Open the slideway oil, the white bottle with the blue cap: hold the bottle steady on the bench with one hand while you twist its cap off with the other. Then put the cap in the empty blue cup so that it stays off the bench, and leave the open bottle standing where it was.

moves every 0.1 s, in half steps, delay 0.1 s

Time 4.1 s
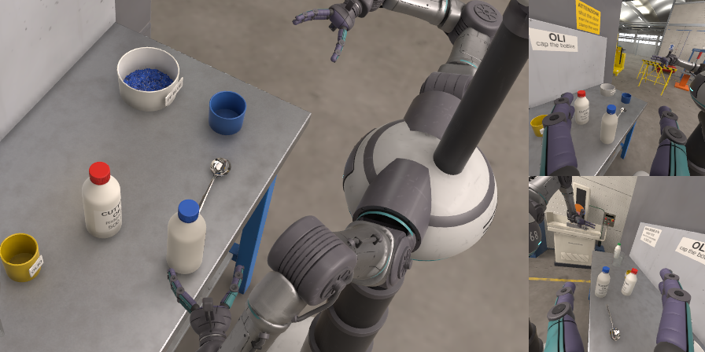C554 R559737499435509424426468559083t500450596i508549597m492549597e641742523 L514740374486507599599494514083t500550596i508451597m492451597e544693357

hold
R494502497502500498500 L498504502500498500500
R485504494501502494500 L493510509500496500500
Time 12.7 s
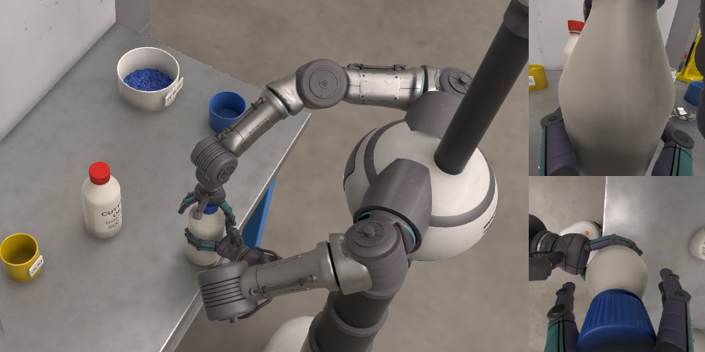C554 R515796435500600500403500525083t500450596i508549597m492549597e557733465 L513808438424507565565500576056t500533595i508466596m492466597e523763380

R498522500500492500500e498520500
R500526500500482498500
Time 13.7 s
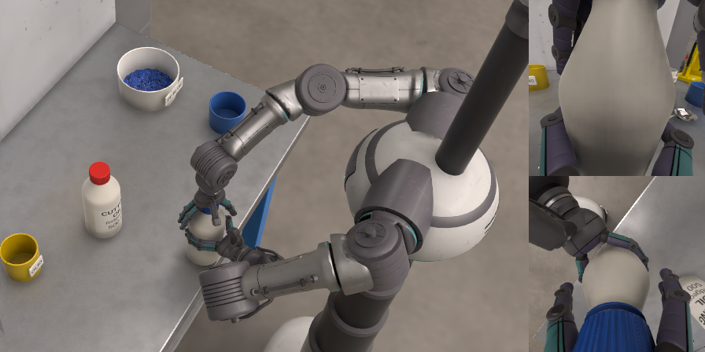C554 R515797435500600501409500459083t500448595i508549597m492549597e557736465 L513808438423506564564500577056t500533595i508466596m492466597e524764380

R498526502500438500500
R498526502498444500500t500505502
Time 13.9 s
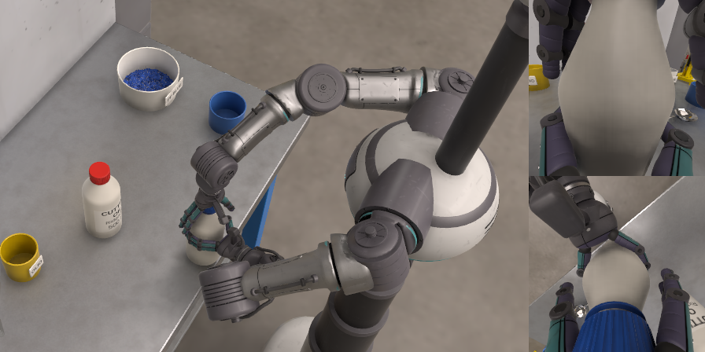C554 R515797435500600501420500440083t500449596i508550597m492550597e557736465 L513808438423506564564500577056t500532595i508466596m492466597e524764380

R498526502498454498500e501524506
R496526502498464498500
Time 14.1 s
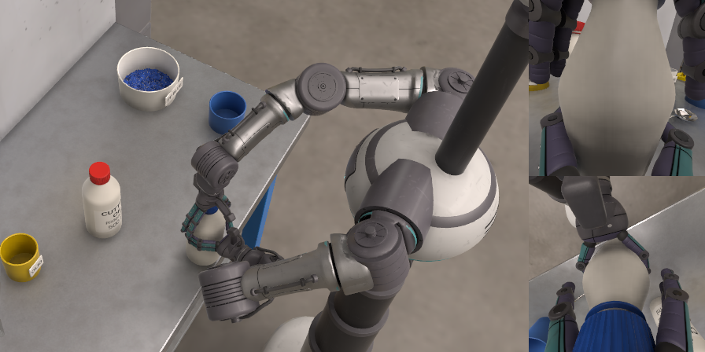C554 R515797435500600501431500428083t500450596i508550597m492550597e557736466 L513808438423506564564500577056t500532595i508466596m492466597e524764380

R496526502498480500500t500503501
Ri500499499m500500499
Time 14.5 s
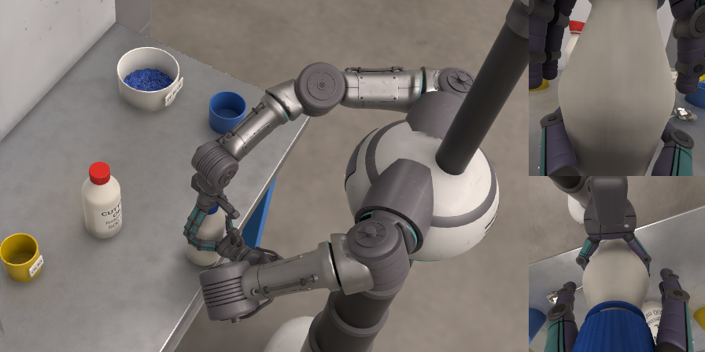C554 R515797435499600501437500422083t500451596i508548597m492549597e557736466 L513808438424506564564500577056t500532595i508466596m492466597e524763380

hold
R498522502498498498500i500501500
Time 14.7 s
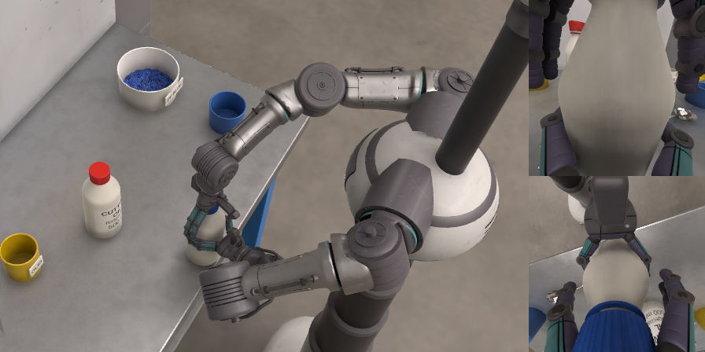C554 R515797435499600501437500422083t500451596i508548596m492549596e557736466 L513808438424506564564500577056t500532595i508466596m492466597e524763380

R498500502t500501500
R496474502
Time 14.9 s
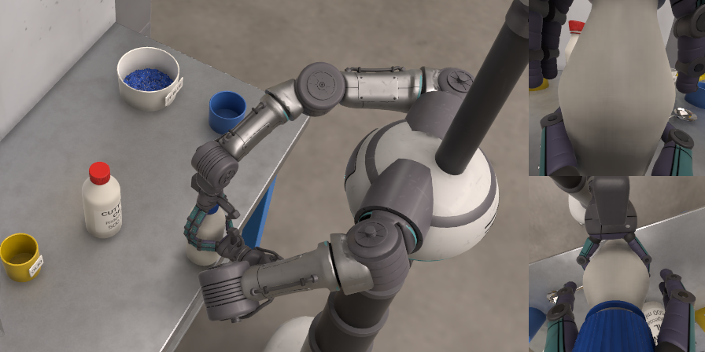C554 R515797435500600501438500422083t500451596i508549596m492549596e557736466 L513808438424507564564500576055t500533595i508466596m492466597e524764380

R496450502
R500432500
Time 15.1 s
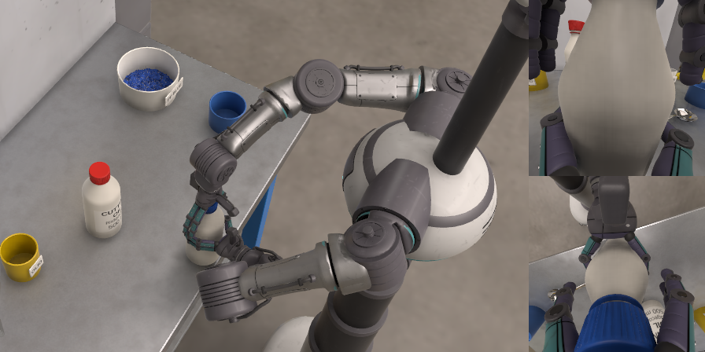C554 R515792435500600500438500422083t500452596i508550596m492550596e557733467 L513808438424507565565500576055t500533595i508466596m492466597e523763380

R502448500t500499500
R500466500500506500500t500502500i500497501m500496501
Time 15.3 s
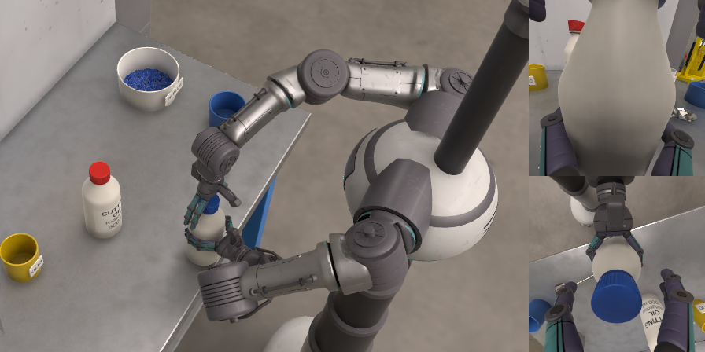C554 R515786435500600500438500422083t500452596i508549596m492550596e557729468 L513808438424507565565500576055t500533595i508466596m492466597e523763380

R500482500500540500500t500505500i500493501m500493501
R500494500500574500500t500509500i500490501m500490501e500496498
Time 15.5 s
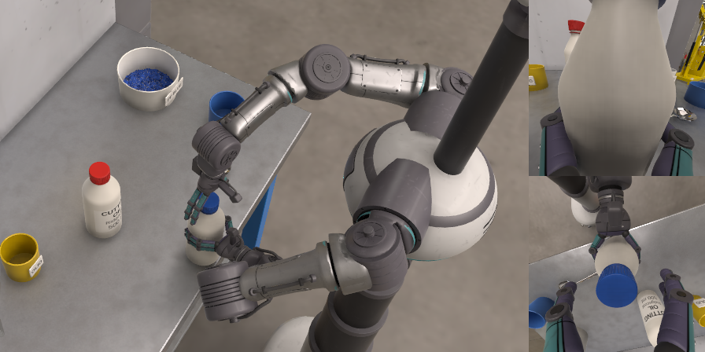C554 R515784435500600500429500430082t500454596i508547597m492547597e558727468 L513808438424507565565500576055t500532595i508466596m492466597e523763380

R498500500500592500500t500510500i500489500m500489500
R498500500500596500500t500509500i500490500m500489500
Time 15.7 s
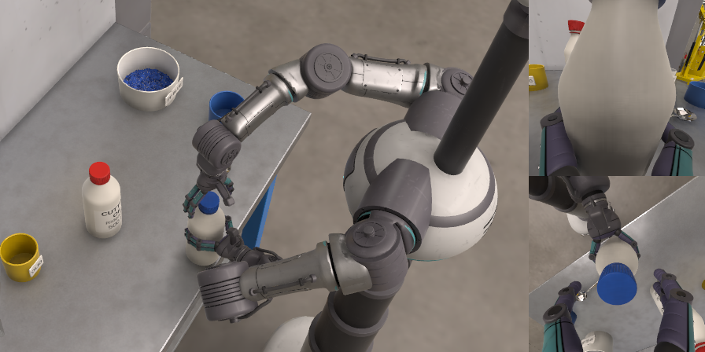C554 R515784435500600500409500458069t500460596i508540597m492540597e558727468 L513808438424507565565500576055t500532595i508466596m492466597e523763380

R500500500500594500500t500507500i500491500m500490500
R500500500500594500500t500506500i500497500m500496500
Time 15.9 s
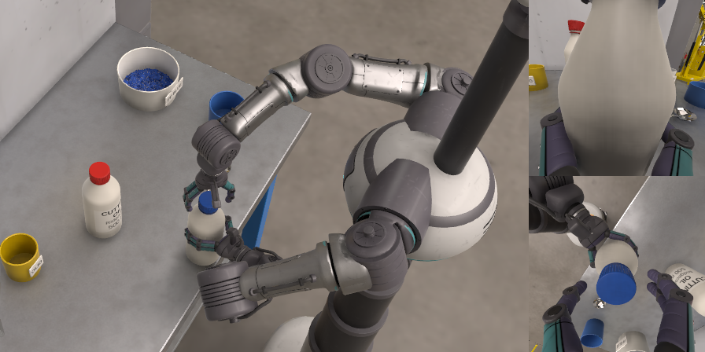C554 R515784435500600500400500491058t500465597i508534597m492534597e558726467 L513808438424507565565500576055t500533595i508466596m492466597e523763380

R498500500500596500500i500497500m500497500e502498498 Lm500537490
R498500500500596500500t500499501i500497500m500496500
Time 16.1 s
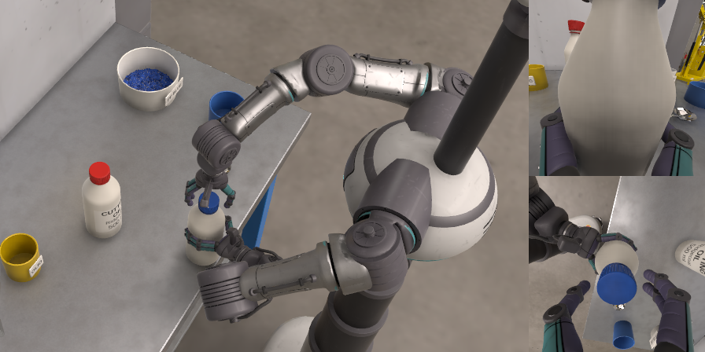C554 R515784435500600500404500527053t500467597i508533597m492532597e558725466 L513808438424507565565500576055t500532595i508466596m492466597e523763380

R500502502500596500500t500515499i500484498m500483498
R500502500500594500500t500499500i500499500m500499500
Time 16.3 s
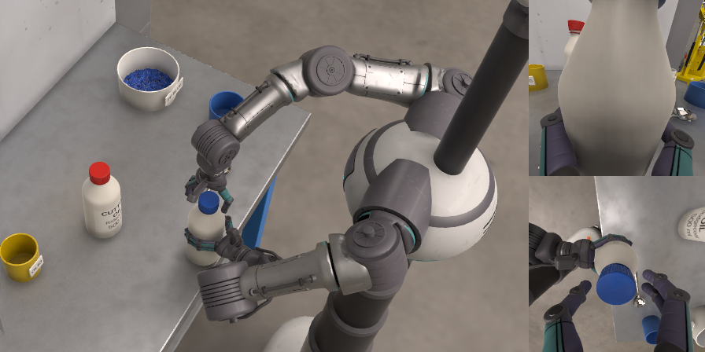C554 R515784435500600500419500559047t500469597i508528597m492527597e558724466 L513808438424507565565500576055t500532595i508466596m492466597e523763380

R500500500500594500500t500500499i500501500m500502500e500498500
R500500500500588500500i500506500m500508500
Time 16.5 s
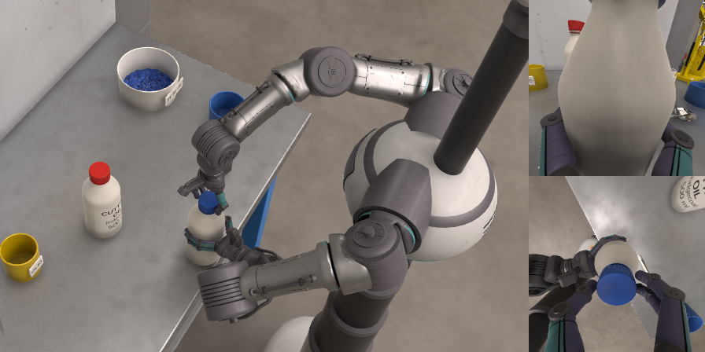C554 R515784435500600500444500583045t500471597i508527597m492526597e558724465 L513808438424507565565500576055t500533595i508466596m492466597e523763380

R500500500500556500500m500504500
R498500500500522500500
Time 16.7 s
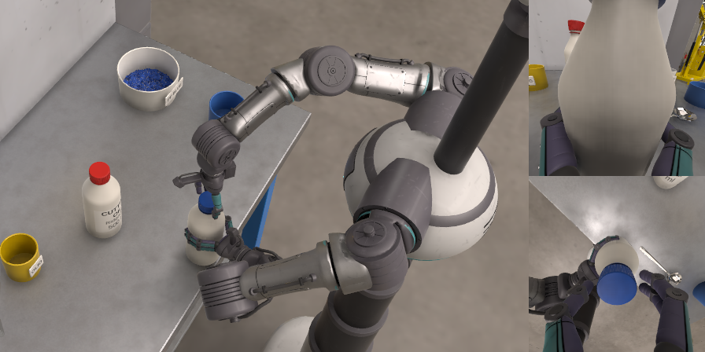C554 R515784435500600500465500594049t500469596i508529597m492529597e558723465 L513808438424507565565500576055t500532595i508466596m492466597e524763380

hold
hold
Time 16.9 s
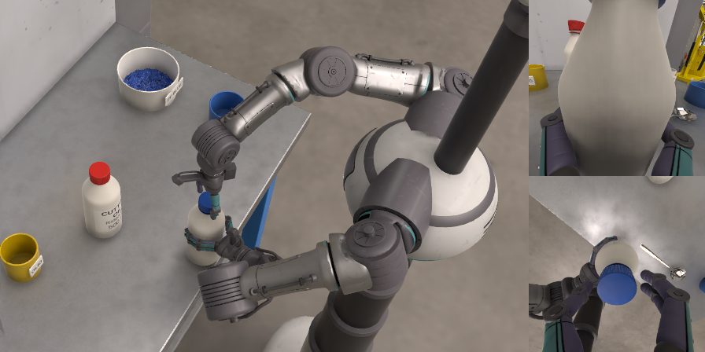C554 R515784435500600500467500594049t500469596i508530597m492530597e558724465 L513808438424507565565500576055t500532595i508466596m492466597e524763380

Rt500502500i500498500m500498500
R498498498t500505500i500497500m500497500
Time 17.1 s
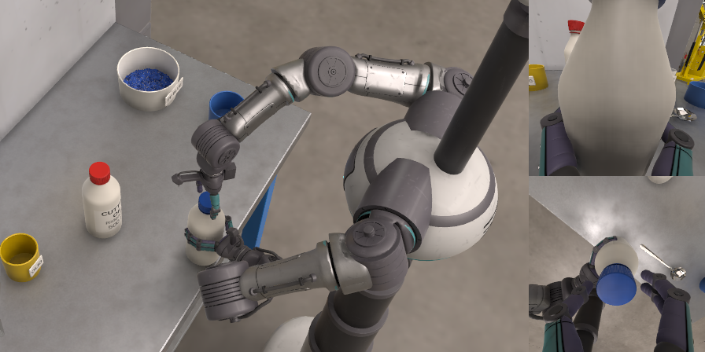C554 R515784435500600500467500594049t500469596i508530597m492530597e558724465 L513808438424507565565500576055t500532595i508466596m492466597e524763380

Rt500519496i500485498m500485498
Rt500502500i500498500m500498500
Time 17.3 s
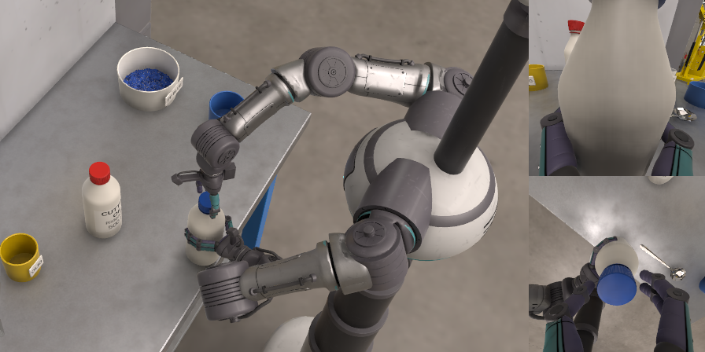C554 R515784435500600500467500594038t500476596i508525597m492525597e558724465 L513808438424507565565500576055t500532595i508466596m492466597e524763380

Rt500501500i500497500m500498500
Rt500508498i500494499m500494499
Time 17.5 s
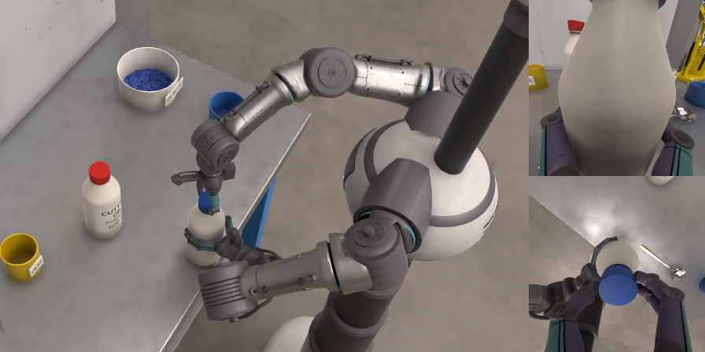C554 R515784435500600500467500594036t500476596i508524597m492524597e558724465 L513808438424507565565500576055t500532595i508466596m492466597e524763380

Rt500526490i500480495m500480495
Rt500536478i500471488m500470488
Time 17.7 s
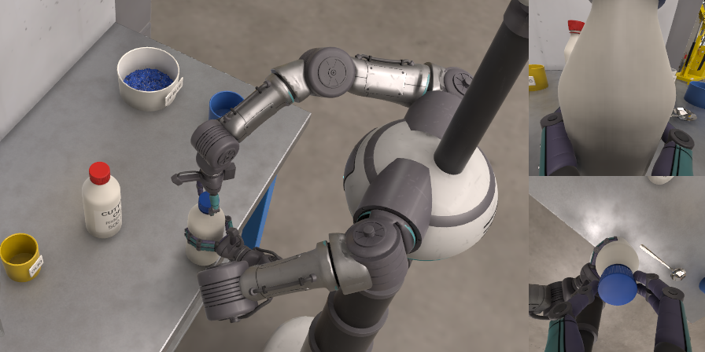C554 R515784435500600500467500594031t500479595i508521596m492522596e558724465 L513808438424507565565500576055t500533595i508466596m492466597e524763380

Rt500536474i500469485m500469485
R500498502500496500500t500537474i500469485m500468485
